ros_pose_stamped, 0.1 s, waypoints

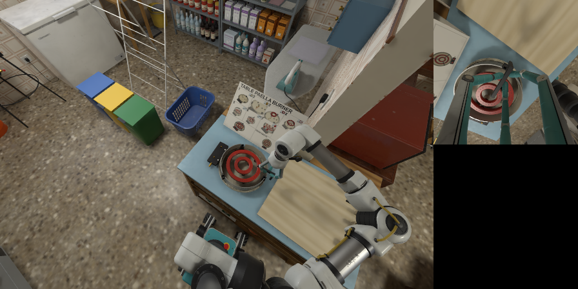R 489 -66 958, 0 -1 -100, -100 7 0, 15, tips 0 -12 199, 13 7 199, -14 6 199. Base. Camera 107 24 1800, 42 23 -88, 47 -88 0
pose: {position: {x: 0.4892, y: -0.0658, z: 0.9581}, orientation: {x: 0.680, y: -0.733, z: 0.003, w: 0.003}}
gripper: {position: 0.0150}
thumb: {thumb_x: 0.0000, thumb_y: -0.0117, thumb_z: 0.1993}
index: {index_x: 0.0134, index_y: 0.0066, index_z: 0.1992}
middle: {middle_x: -0.0136, middle_y: 0.0064, middle_z: 0.1994}
base: {forward: 0.0000, left: 0.0000, turn_left: 0.000}

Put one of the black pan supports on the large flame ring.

pose: {position: {x: 0.4893, y: -0.0390, z: 0.9489}, orientation: {x: 0.682, y: -0.732, z: 0.001, w: -0.001}}
gripper: {position: 0.0006}
thumb: {thumb_x: 0.0000, thumb_y: -0.0017, thumb_z: 0.1954}
index: {index_x: 0.0113, index_y: -0.0005, index_z: 0.1973}
middle: {middle_x: -0.0114, middle_y: -0.0005, middle_z: 0.1983}
base: {forward: 0.0000, left: -0.0005, turn_left: 0.000}
